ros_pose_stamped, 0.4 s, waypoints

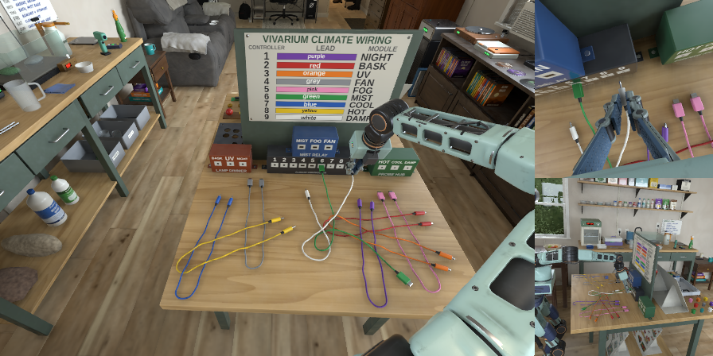R 653 -123 88, 36 2 -93, 1 -100 -1, 11. Base. Camera 2 138 669, 72 3 -70, 4 -100 0
pose: {position: {x: 0.6527, y: -0.1230, z: 0.0881}, orientation: {x: -0.983, y: -0.006, z: -0.185, w: 0.008}}
gripper: {position: 0.0105}
base: {forward: 0.0000, left: 0.0000, turn_left: 0.000}

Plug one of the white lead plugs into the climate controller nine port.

pose: {position: {x: 0.6650, y: -0.1305, z: 0.0641}, orientation: {x: -0.982, y: -0.006, z: -0.187, w: 0.006}}
gripper: {position: 0.0000}
base: {forward: 0.0000, left: 0.0002, turn_left: 0.000}
